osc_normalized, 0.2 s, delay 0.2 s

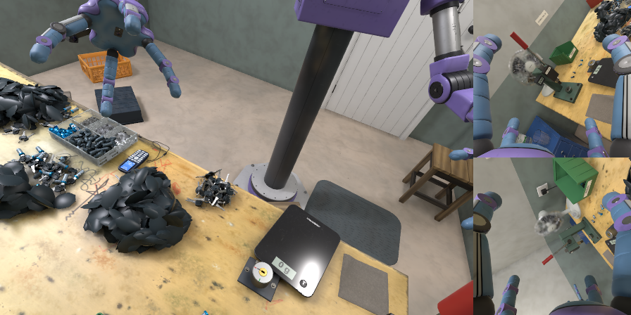R 692 -552 387, 89 32 -33, -43 83 -35, 195, tips 0 -110 179, 109 0 179, 0 109 179, -109 0 179. L 761 209 325, 45 -88 -12, -89 -45 0, 195, tips 0 110 179, 110 0 179, 0 -110 179, -110 0 179. Camera 1093 -328 616, -72 3 -69, -10 98 14

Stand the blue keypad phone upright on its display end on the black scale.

[0.021, -0.150, -0.025, -0.155, -0.066, -0.091, -1.00, 0.000, 0.000, 0.000, 0.000, 0.000, 0.000, 0.000, 0.000, 0.000, 0.000, 0.000, 0.000, 0.000, 0.000, 0.000, 0.000, 0.000, 0.000, -1.00, 0.000, 0.000, 0.000, 0.000, 0.000, 0.000, 0.000, 0.000, 0.000, 0.000, 0.000, 0.000]
